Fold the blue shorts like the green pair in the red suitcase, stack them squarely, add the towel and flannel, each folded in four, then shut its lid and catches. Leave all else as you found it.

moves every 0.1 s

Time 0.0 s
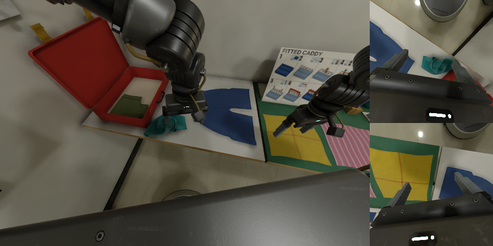C554 R605613320500600500401500486110e646520281 L499597321500600500401500486110e447492304 E491554

hold
E490498
E466493
E432487
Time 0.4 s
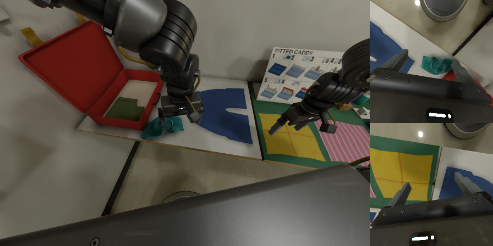C553 R599613327500600500402500479110e642520291 L494597320500600500402500479110e443493300 E487553

E399480
E377476
E372474
E383477
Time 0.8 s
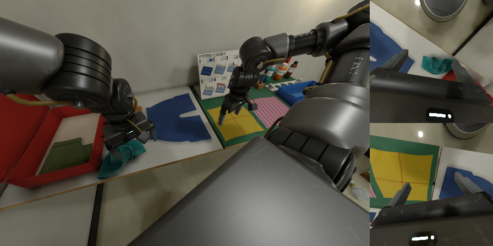C548 R545614362500600500424500436110e600522351 L454598307500600500424500436110e419494265 E459548

E410482
hold
hold
hold
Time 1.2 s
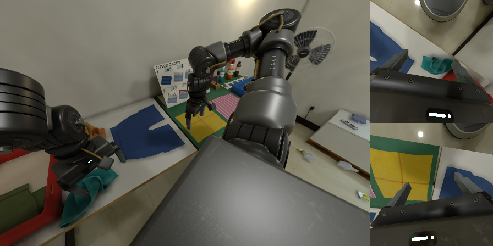C545 R513615369500600500441500419110e569522371 L438599294500600500441500419110e415495245 E445545

hold
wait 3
E502499
E518497
E545494
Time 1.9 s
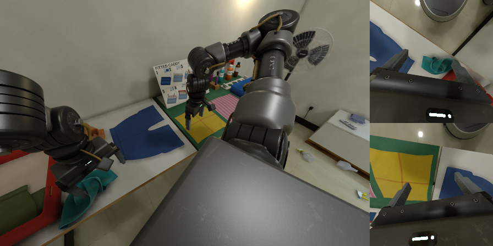C545 R514615369500600500440500420110e570522371 L439599295500600500440500420110e415495246 E446545

E579490
E610486
E635483
E651480
